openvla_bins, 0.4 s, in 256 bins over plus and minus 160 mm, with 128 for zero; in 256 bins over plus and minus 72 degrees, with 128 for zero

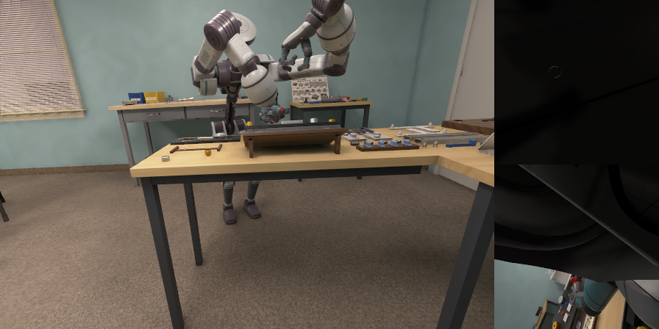R 142 -210 899, 47 17 -87, -87 28 -41, 0, tips 24 43 133, 27 69 136, 8 56 79. L 190 -376 901, 1 93 36, 83 19 -52, 11, tips 24 -36 133, 26 -81 135, 8 -55 93. Base. Camera 969, -5 -95 -31

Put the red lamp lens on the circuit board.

128 128 128 128 128 128 0 128 128 128 128 128 128 128 128 128 87 166 103 129 153 137 24 128 128 128 128 128 128 128 128 128 128 128 128
